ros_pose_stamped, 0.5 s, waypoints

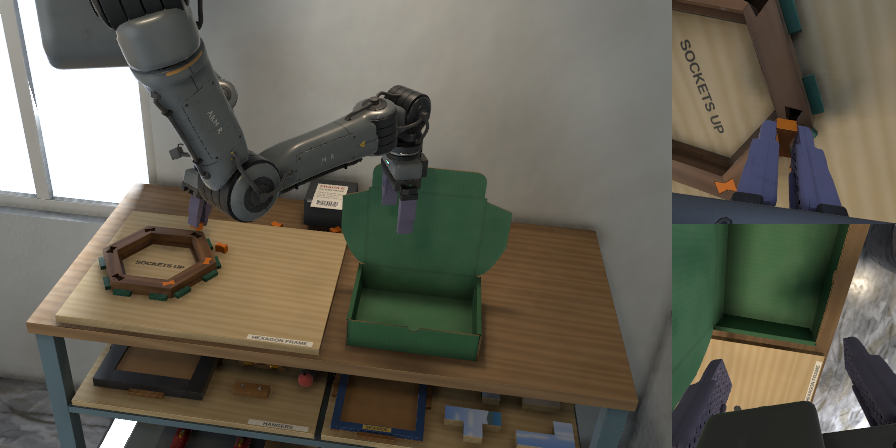R 462 13 271, 0 0 -100, 0 -100 0, 94. L 105 352 86, -24 -9 -97, 74 62 -24, 15. Base. Camera 64 -1164 1007, 20 83 -53, 98 -21 3
right_pose: {position: {x: 0.4624, y: 0.0131, z: 0.2709}, orientation: {x: -1.000, y: 0.000, z: 0.001, w: 0.000}}
right_gripper: {position: 0.0940}
left_pose: {position: {x: 0.1051, y: 0.3515, z: 0.0856}, orientation: {x: -0.423, y: -0.897, z: 0.094, w: 0.087}}
left_gripper: {position: 0.0148}
base: {forward: 0.0000, left: 0.0000, turn_left: 0.000}

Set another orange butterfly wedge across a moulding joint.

right_pose: {position: {x: 0.4628, y: 0.0126, z: 0.2711}, orientation: {x: -1.000, y: 0.000, z: 0.000, w: 0.000}}
left_pose: {position: {x: 0.1028, y: 0.3515, z: 0.0782}, orientation: {x: -0.427, y: -0.894, z: 0.099, w: 0.093}}
left_gripper: {position: 0.0000}
